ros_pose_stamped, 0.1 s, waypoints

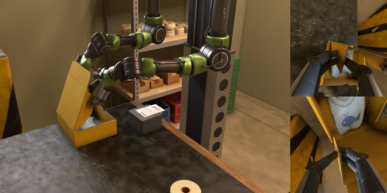R 528 -198 1040, 63 10 -77, 13 96 23, 0, tips 0 -8 144, 12 6 146, -12 6 146. L 535 -5 1041, 59 -24 -77, 2 -95 31, 0, tips 0 8 144, 12 -7 146, -12 -7 145. Base. Camera 990 1053 1612, -51 -74 -44, -82 57 0
right_pose: {position: {x: 0.5283, y: -0.1976, z: 1.0400}, orientation: {x: 0.101, y: 0.935, z: 0.090, w: 0.326}}
right_gripper: {position: 0.0000}
right_thumb: {thumb_x: 0.0000, thumb_y: -0.0083, thumb_z: 0.1444}
right_index: {index_x: 0.0115, index_y: 0.0056, index_z: 0.1464}
right_middle: {middle_x: -0.0115, middle_y: 0.0062, middle_z: 0.1457}
left_pose: {position: {x: 0.5354, y: -0.0046, z: 1.0413}, orientation: {x: 0.940, y: 0.058, z: 0.303, w: 0.144}}
left_gripper: {position: 0.0000}
left_thumb: {thumb_x: 0.0000, thumb_y: 0.0079, thumb_z: 0.1442}
left_index: {index_x: 0.0115, index_y: -0.0073, index_z: 0.1458}
left_middle: {middle_x: -0.0115, middle_y: -0.0070, middle_z: 0.1454}
base: {forward: 0.0000, left: 0.0000, turn_left: 0.000}

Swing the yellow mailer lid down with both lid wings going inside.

right_pose: {position: {x: 0.5289, y: -0.1968, z: 1.0396}, orientation: {x: 0.098, y: 0.935, z: 0.090, w: 0.327}}
right_thumb: {thumb_x: 0.0000, thumb_y: 0.0111, thumb_z: 0.1336}
right_index: {index_x: 0.0115, index_y: -0.0107, index_z: 0.1381}
right_middle: {middle_x: -0.0115, middle_y: -0.0068, middle_z: 0.1395}
left_pose: {position: {x: 0.5359, y: -0.0051, z: 1.0389}, orientation: {x: 0.940, y: 0.056, z: 0.303, w: 0.145}}
left_gripper: {position: 0.0006}
left_thumb: {thumb_x: 0.0000, thumb_y: -0.0102, thumb_z: 0.1339}
left_index: {index_x: 0.0115, index_y: 0.0076, index_z: 0.1384}
left_middle: {middle_x: -0.0115, middle_y: 0.0075, middle_z: 0.1384}
base: {forward: -0.0002, left: 0.0007, turn_left: 0.001}
